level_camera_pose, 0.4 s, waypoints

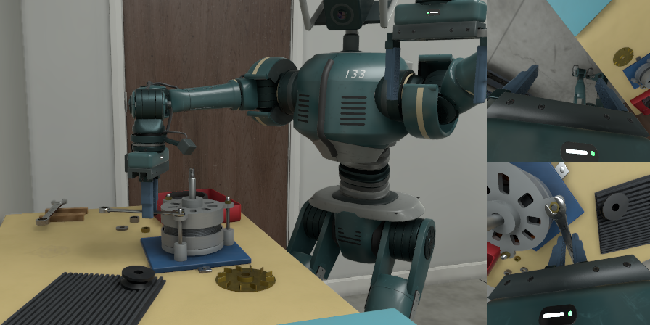R -184 270 1019, -1 100 -2, -16 -2 -99, 14. L 266 26 747, 0 100 0, -78 0 62, 110. Base. Camera 381, 0 17 99, 100 -1 0
R454567505499600498484498401014 L566507437500600500422500562110 B500500500

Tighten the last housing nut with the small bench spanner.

R454568504499600499495499400000 L567506437500600500422500562110
